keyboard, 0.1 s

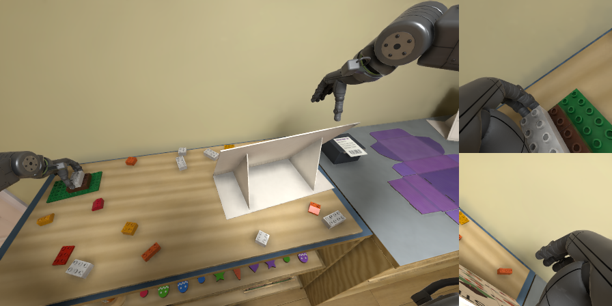R 251 232 428, 0 100 0, -20 0 98, 81, tips 13 -10 103, 18 89 104, 3 90 105, -11 90 102, -24 88 86. L -557 511 420, 6 100 2, 32 0 -95, 65, tips 12 0 104, 20 -79 105, 5 -78 105, -8 -36 47, -18 -35 42. Base. Head -12 43. Camera 568, 0 68 73, 100 0 0

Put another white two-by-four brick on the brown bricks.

L> d5 r7 w2 z15 ring 0 0 2 little 0 1 1
